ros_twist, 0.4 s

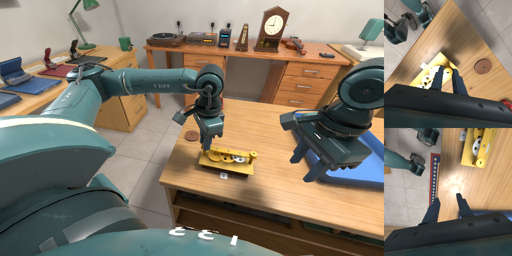R 418 -24 144, 0 0 -100, 71 71 -1, 40. L 387 226 88, 0 0 -100, 57 82 0, 21. Base. Head 38 42. Camera 95 51 454, 59 46 -67, 61 -79 0

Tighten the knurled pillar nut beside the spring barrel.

right_twist: {linear: {x: 0.000, y: 0.000, z: 0.000}, angular: {x: 0.00, y: 0.00, z: 0.00}}
right_gripper: {position: 0.040}
left_twist: {linear: {x: 0.000, y: 0.000, z: 0.000}, angular: {x: 0.00, y: 0.00, z: 0.74}}
left_gripper: {position: 0.036}
cmd_vel: {linear: {x: 0.000, y: 0.000}, angular: {z: 0.000}}
head: {pan: 0.00, tilt: 0.00}
